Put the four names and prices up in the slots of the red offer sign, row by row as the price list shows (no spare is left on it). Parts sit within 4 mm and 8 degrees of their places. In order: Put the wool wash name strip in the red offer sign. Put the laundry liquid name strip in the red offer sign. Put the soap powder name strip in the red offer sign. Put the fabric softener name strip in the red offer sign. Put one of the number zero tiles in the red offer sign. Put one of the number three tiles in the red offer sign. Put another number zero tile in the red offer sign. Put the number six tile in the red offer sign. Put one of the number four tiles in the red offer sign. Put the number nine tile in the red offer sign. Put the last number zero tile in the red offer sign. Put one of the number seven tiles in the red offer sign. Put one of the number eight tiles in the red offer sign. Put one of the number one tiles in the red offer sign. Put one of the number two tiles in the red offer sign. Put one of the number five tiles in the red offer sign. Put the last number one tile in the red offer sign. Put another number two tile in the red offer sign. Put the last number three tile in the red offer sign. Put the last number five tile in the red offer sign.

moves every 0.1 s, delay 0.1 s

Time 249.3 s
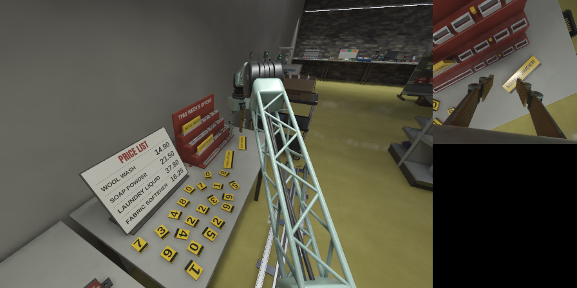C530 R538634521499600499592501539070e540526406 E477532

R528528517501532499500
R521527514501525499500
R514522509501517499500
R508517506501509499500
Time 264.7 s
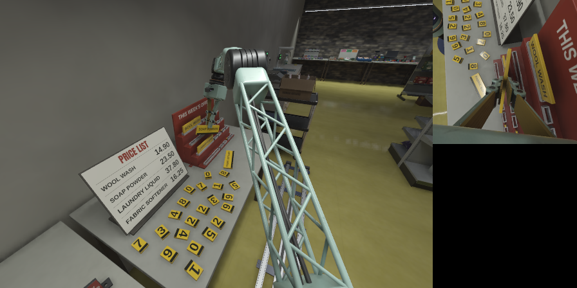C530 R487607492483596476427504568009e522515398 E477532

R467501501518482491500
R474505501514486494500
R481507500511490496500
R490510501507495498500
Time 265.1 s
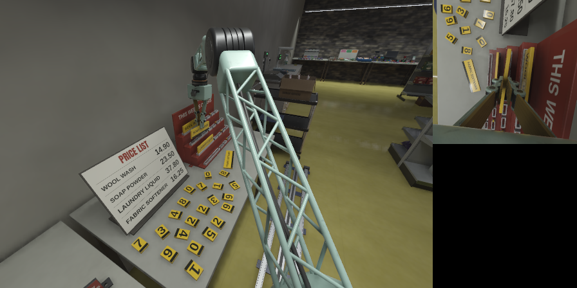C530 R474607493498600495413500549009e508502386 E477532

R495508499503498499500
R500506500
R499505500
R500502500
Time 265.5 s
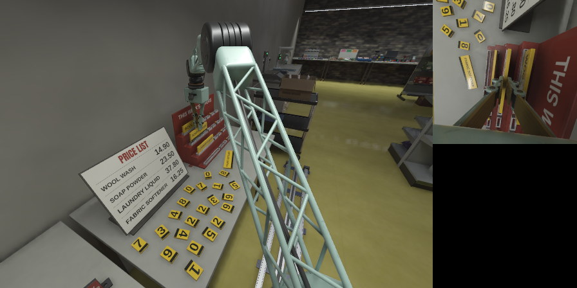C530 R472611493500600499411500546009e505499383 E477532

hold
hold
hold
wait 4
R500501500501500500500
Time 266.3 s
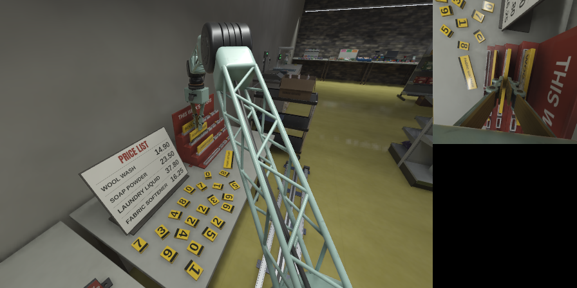C530 R472611493500600499411500546009e505499383 E477532

R500502500
R500503500501500501500
R500505500501500501500
R500507499
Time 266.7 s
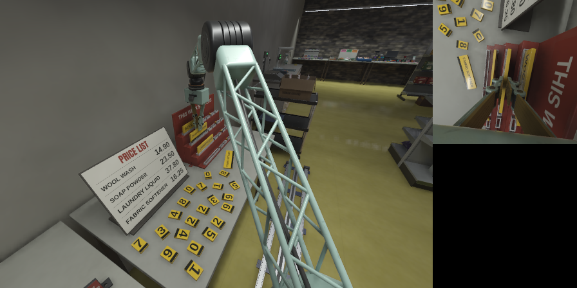C530 R472612493499600501411499546009e506499383 E477532

R500508499
R500510500
R500509500
R500507500
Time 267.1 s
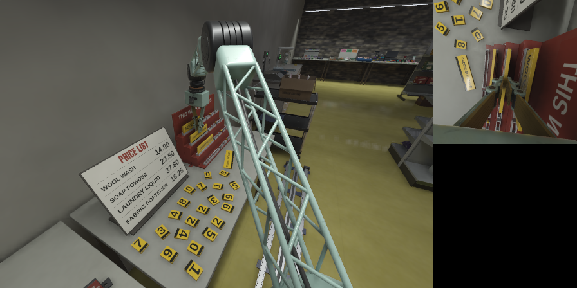C530 R472615493499600501411498546009e506499383 E477532

R500504500
hold
hold
R500501500501500500506
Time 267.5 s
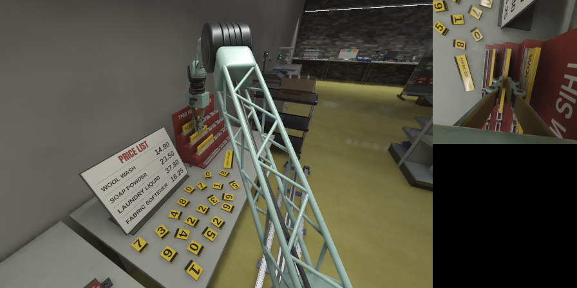C530 R472617493498600501411498546009e506499384 E477532

hold
hold
R500500501
R500498500
R500496500
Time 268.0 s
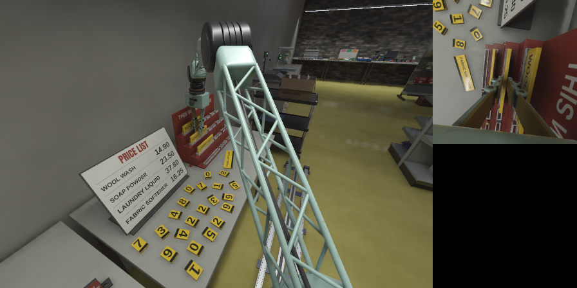C530 R472617493498600501411498546015e506499383 E477532

R501491500
R502486500
R508484497500499500500
R517486493500497500500
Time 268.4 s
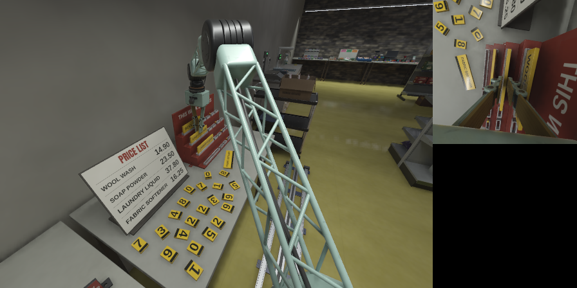C530 R472614493498600502411498546015e506498382 E477532

R530493489499496500500
R541503486499495500500
R549515484499493500500
R555524481500492499500
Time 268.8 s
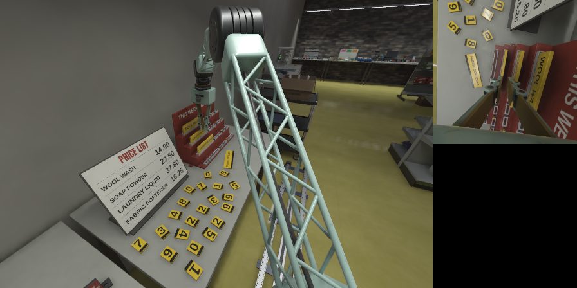C530 R483611489498600501409498541015e512491378 E477532

R556533481499491499540
R553539483499490499540
R548545487499490498540
R541548489499491498540
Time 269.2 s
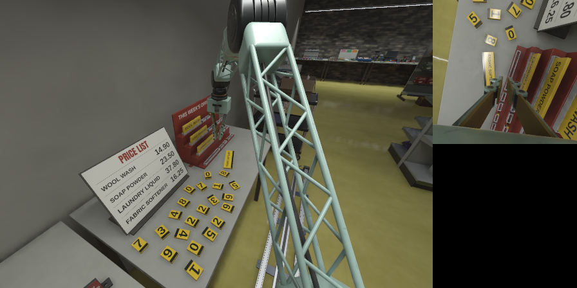C530 R506624481498600501404498529015e524486376 E477532

R532548493500492498540
R523544497500493498533
R513533498500495498500
R507524500
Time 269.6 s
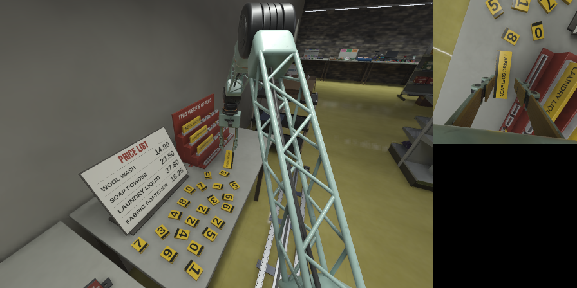C530 R520643478499600500401499517066e530491381 E477532

R503514499500499499500
R501507500
R500503500
hold
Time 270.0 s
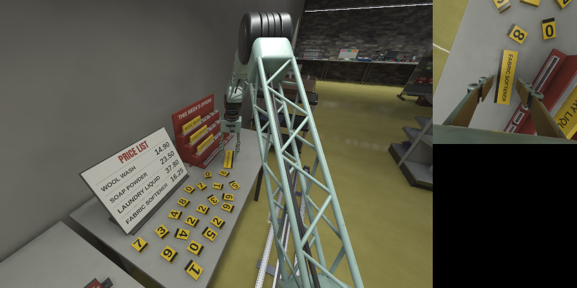C530 R522650478500600500401500515071e531494384 E477532

hold
hold
R499503500
R499507500
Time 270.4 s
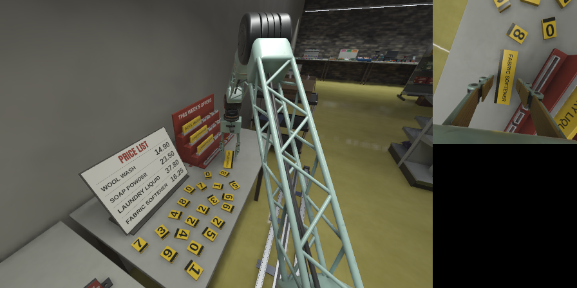C530 R522651478500600500401500515070e531494384 E477532

R499513500
R500516500500501500500
R500516500
R500513500
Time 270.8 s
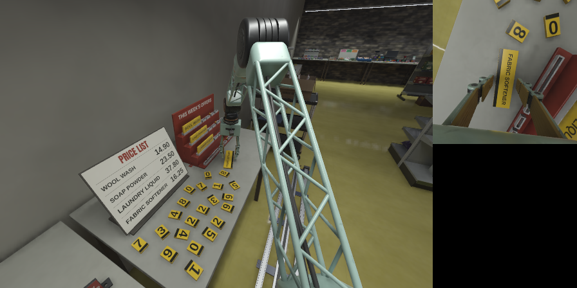C530 R521656478500600500401500516070e530497386 E477532

R500508500
R500505500
hold
hold
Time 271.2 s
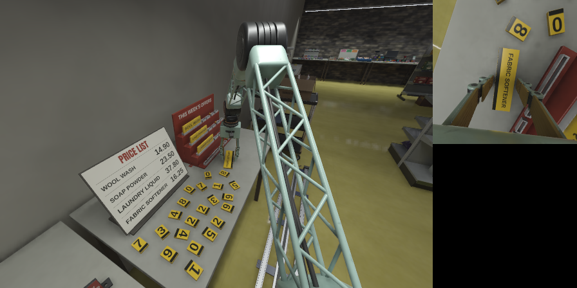C530 R521659478500600500401500516070e530499388 E477532

R500500500500500500486
hold
hold
hold
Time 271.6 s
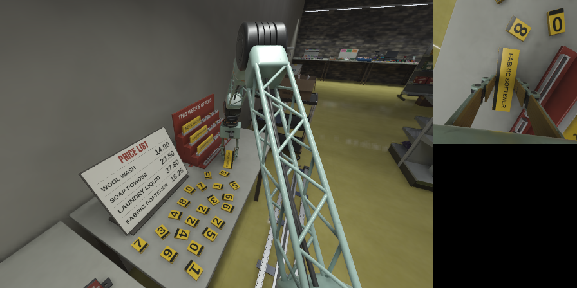C530 R521660478500600500401500516057e530499388 E477532

hold
hold
R500497500
R500494500500501500500
R502491499500505500500
